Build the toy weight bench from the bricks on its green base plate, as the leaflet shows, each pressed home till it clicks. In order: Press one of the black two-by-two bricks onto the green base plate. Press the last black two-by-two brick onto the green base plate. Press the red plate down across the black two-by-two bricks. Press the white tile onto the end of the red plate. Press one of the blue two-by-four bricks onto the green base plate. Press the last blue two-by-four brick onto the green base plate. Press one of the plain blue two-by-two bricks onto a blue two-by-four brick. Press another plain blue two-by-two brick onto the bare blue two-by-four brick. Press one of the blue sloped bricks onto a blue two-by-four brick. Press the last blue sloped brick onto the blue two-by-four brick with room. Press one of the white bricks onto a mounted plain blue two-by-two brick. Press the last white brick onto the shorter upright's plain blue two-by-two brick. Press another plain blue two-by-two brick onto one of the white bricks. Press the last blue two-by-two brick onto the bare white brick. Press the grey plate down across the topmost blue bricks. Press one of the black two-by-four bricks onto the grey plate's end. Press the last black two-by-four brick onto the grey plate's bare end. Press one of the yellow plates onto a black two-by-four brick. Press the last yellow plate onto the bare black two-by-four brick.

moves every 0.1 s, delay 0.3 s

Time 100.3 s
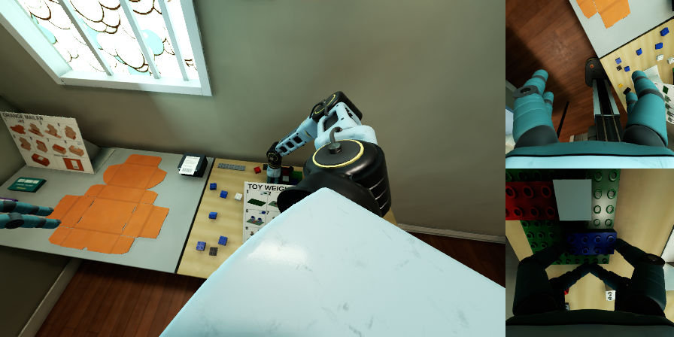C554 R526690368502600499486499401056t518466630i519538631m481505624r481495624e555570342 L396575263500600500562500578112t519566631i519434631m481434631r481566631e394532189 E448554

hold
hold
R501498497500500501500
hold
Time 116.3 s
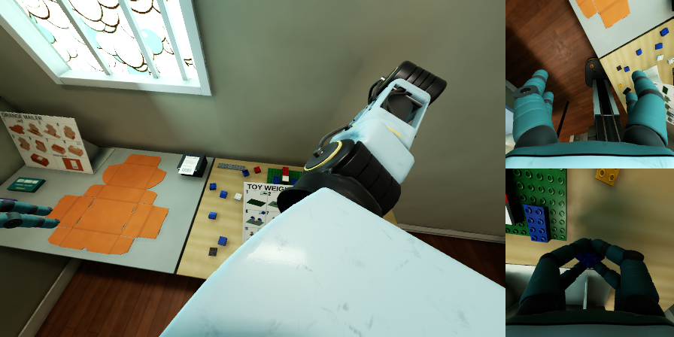C554 R576676354500600499600500508001t520493629i519510630m481512630r481489630e578548331 L396575263500600500562500578112t519566631i519434631m481434631r481566631e394532187 E448554

R471512503500478500500
R485514501500488500500
R494512499t498512494i501477487m501476486r501525486
Rt497511495i501479489m501478488r501522488
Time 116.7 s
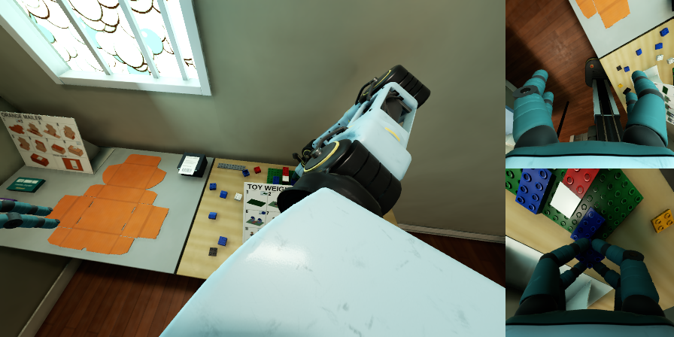C554 R557677357501600498585501553001t520493629i519510630m481512630r481489630e575552333 L396575263500600500562500578112t519566631i519434631m481434631r481566631e394532187 E448554

R501503498i501479489m501477488r501523487
Ri501479489m501477488r501523487
Rt498511495i501479489m501477488r501523487
R500499499i502479489m502477488r501523487
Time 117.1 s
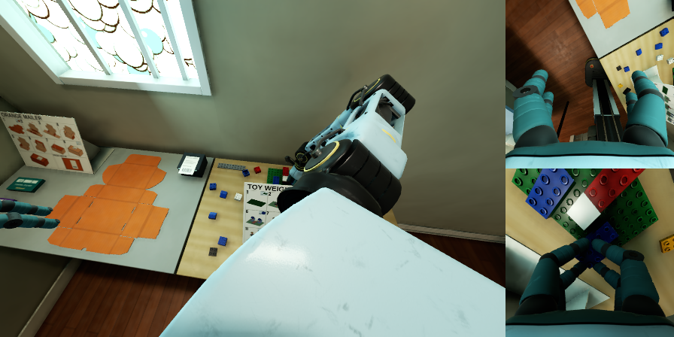C554 R554682357501600498578501562002t520493629i519510630m481512630r481489630e573557334 L397575263500600500562500578112t519566631i519434631m481434631r481566631e394531187 E448554

Ri502479489m502477488r502523487
R500500499501500500500i502479489m502477488r502523487
R501502499502501501500i502479489m502477488r502523487
R501503499i502479489m502477488r502524487
R501504499i502479489m502477488r502524487
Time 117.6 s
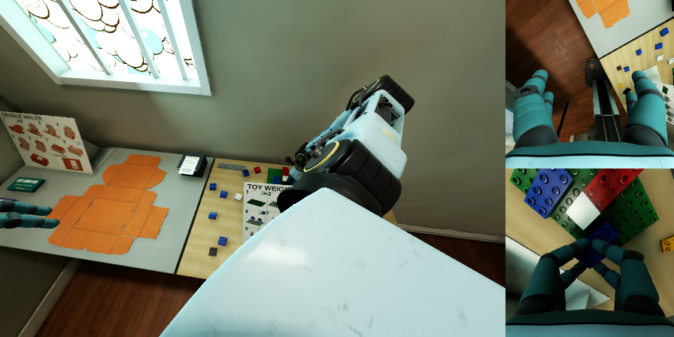C554 R554682358501600498578501562002t520492630i519510630m481512630r481488630e573557334 L396575263500600500562500578112t519566631i519434631m481434631r481566631e394532187 E448554

R500505499i502479489m502477488r502524487
R500507499i502479489m502477487r502524487
R500508499i502479489m502477487r502524487
R500510499t498512495i502478488m502475487r502525486
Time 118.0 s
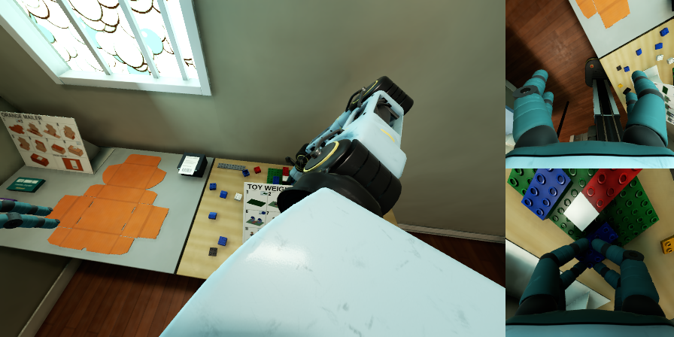C554 R554683358500600499579500561002t520492630i519510630m481512630r481489630e573558334 L396575263500600500562500578112t519566631i519434631m481434631r481566631e394532187 E448554

R500510499t498514493i502475485m502473484r502528483
Rt499518490i500472483m500471483r500529482
R500504499t499519489i500470481m500470481r500530481
R500500499r500530481
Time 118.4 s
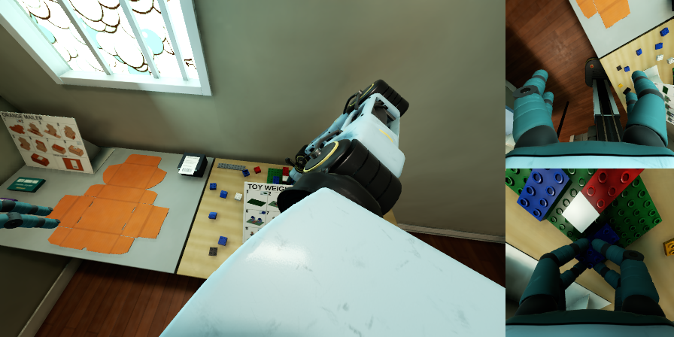C554 R554685359500600500579500561002t520492630i519510630m481512630r481489630e572560336 L396575263500600500562500578112t519566631i519434631m481434631r481566631e394532188 E448554

R500499499
hold
hold
hold
